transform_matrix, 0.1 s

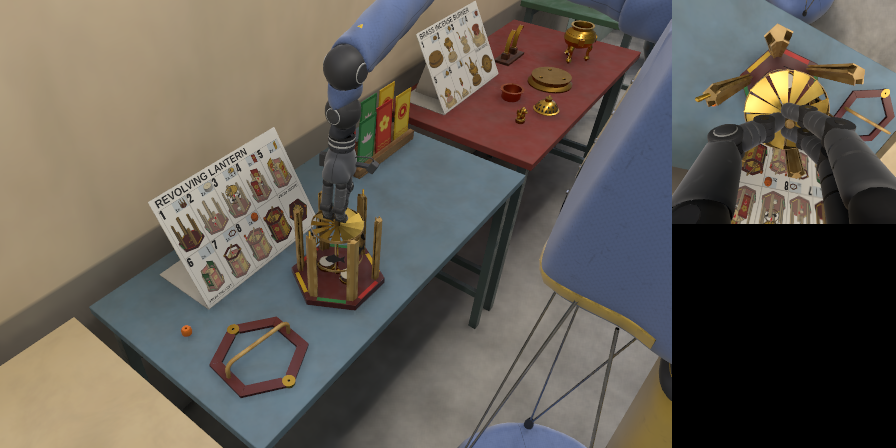R 654 82 215, -1 7 -100, -32 94 7, 0, tips 0 -9 175, 15 5 177, -15 7 177. Base. Camera -2 899 1078, 48 -59 -65, -78 -63 0
matrix: -0.947 -0.320 -0.012 0.654 -0.320 0.945 0.069 0.082 -0.011 0.069 -0.998 0.215; gripper: 0.000; thumb: 0.000 -0.009 0.175; index: 0.015 0.005 0.177; middle: -0.015 0.007 0.177
base: 0.000 0.000 0.000

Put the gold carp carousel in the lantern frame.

matrix: -0.947 -0.320 -0.012 0.653 -0.320 0.945 0.069 0.082 -0.011 0.069 -0.998 0.210; thumb: 0.000 -0.005 0.174; index: 0.015 0.002 0.176; middle: -0.015 0.004 0.176
